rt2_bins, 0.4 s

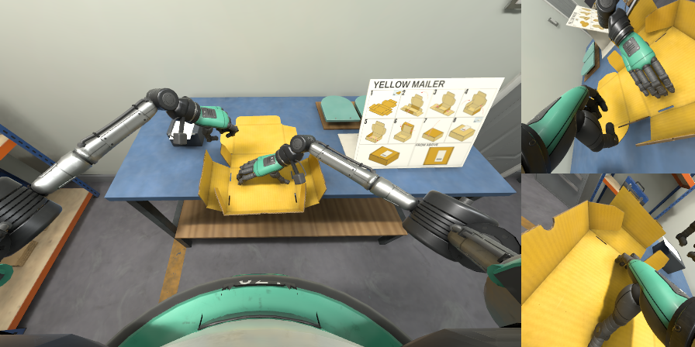R 450 -14 -4, 2 3 -100, 0 100 3, 96, tips 15 -37 104, 21 130 107, 4 131 108, -12 131 105, -31 125 84. L 555 121 120, 25 -1 -97, -25 97 -7, 13, tips 17 -26 105, 18 -65 107, 6 -43 73, -10 -40 65, -21 -39 59. Base. Head -1 52. Camera 94 -1 564, 58 -1 -82, -1 -100 0

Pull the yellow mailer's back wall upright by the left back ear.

0 128 128 128 128 128 128 0 128 128 128 128 128 128 129 127 128 128 128 128 128 128 128 136 120 119 144 109 113 217 128 130 129 127 125 129 128 128 128 128 128 128 128 128 129 128 128 128 128 128
